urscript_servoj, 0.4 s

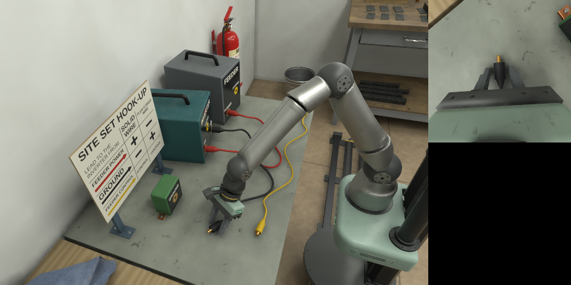R joints -1 29 39 106 -16 26 -11, 509 346 17, 24 38 -89, 84 -54 0, 42. Torso joints 356. Base. Camera 271 820 857, 31 -67 -67, -93 -36 -7
servoj([-0.0250, 0.5083, 0.6865, 1.8473, -0.2848, 0.4612, -0.2006])
rq_move(158)
set_torso([0.356])
set_base([0.000, 0.000, 0.0000])

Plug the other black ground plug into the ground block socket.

rq_move(255)
